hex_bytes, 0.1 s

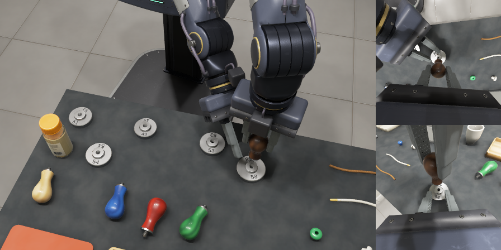R 115 679 412, 32 64 -70, -91 0 -42, 30. L 127 607 386, 0 100 0, 91 0 -42, 34. Camera 721, 0 82 57, 100 0 0

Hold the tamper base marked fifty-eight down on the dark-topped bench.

7DF805831800800800BA98097F38527F67EA7BBFD1
